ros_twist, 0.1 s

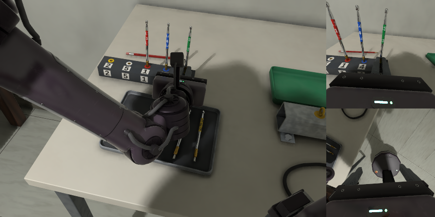R 369 71 185, 0 0 -100, 0 -100 0, 110. L 515 530 46, 58 77 -24, 80 -60 0, 6. Camera 248 114 441, 30 60 -74, 91 -42 3

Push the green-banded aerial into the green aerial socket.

right_twist: {linear: {x: 0.000, y: 0.000, z: 0.000}, angular: {x: 0.00, y: 0.00, z: 0.00}}
right_gripper: {position: 0.110}
left_twist: {linear: {x: 0.001, y: 0.000, z: 0.004}, angular: {x: 0.00, y: 0.00, z: 0.00}}
left_gripper: {position: 0.019}
